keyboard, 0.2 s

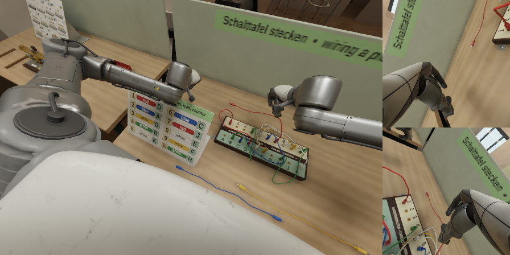R 337 471 368, 19 98 1, -6 1 100, 12, tips 16 31 122, 18 71 123, 7 47 80, -11 43 71. L -17 516 530, -31 90 31, -71 0 -70, 12, tips 16 -30 122, 18 -71 124, 7 -47 80, -11 -43 71. Base. Head 27 59. Camera 1499, 0 86 51, 100 0 0

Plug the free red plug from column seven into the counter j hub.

R> x1 B 0 27 0.0
